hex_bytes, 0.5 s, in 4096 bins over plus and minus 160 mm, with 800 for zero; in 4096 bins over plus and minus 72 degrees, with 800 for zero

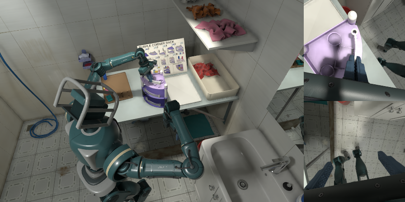R 58 938 619, 0 100 0, 51 0 -86, 110. L -59 911 1033, 29 94 -20, -58 0 -82, 3. Base. Camera 1165, -4 74 67, 100 6 0

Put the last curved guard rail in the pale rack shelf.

8008008008008008000007B286B88E7F88007EEFFF800800800
